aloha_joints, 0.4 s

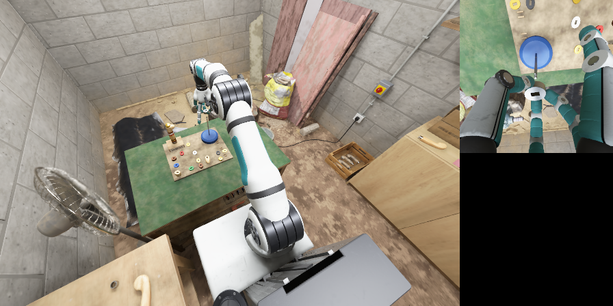R joints 4 55 55 0 71 -34, 765 -44 247, 0 0 -100, 86 51 0, 23, tips 0 -18 146, 90 -29 145, 11 17 145, -11 16 145, -89 -29 145. Torso joints 778. Base. Camera 10 156 895, 53 -25 -81, -42 -91 0
[0.064, 0.954, 0.954, -0.001, 1.235, -0.595, 0.14, 0.000, -0.018, 0.146, 0.090, -0.029, 0.145, 0.011, 0.017, 0.145, -0.011, 0.016, 0.145, -0.089, -0.029, 0.145, 0.778, 0.000, 0.000, 0.000]

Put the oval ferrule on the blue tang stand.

[0.062, 0.948, 0.967, -0.005, 1.221, -0.707, 0.05, 0.000, -0.007, 0.140, 0.090, -0.030, 0.145, 0.004, 0.009, 0.140, -0.005, 0.008, 0.140, -0.089, -0.029, 0.145, 0.778, 0.000, 0.000, 0.000]
